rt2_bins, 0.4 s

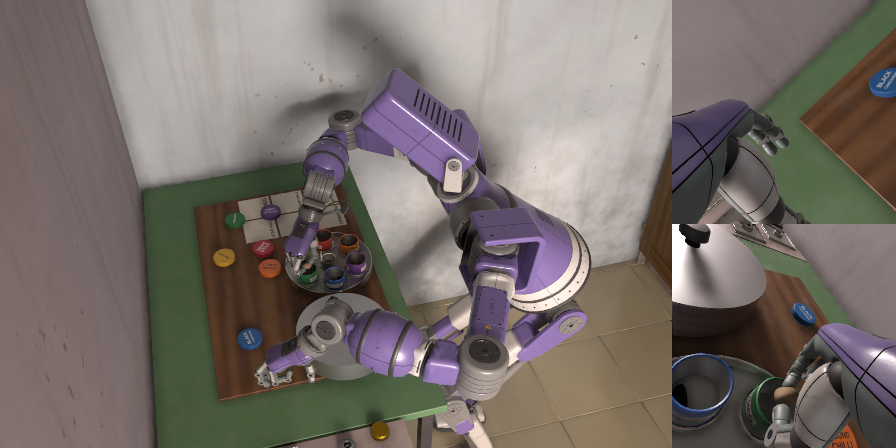R 471 -75 54, 0 0 -100, 70 71 0, 8, tips 18 29 106, 18 60 108, 6 45 64, -10 43 57. L 559 301 116, 0 0 -100, -99 17 0, 79, tips 15 1 125, 24 -93 126, 6 -94 126, -10 -40 66. Base. Camera 572 1262 1396, -10 -74 -67, -98 18 -5

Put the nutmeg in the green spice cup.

0 127 128 129 128 128 128 225 129 124 130 127 134 130 128 128 128 128 128 128 128 128 128 128 128 128 45 128 128 128 128 128 128 128 128 128 128 128 128 128 128 128
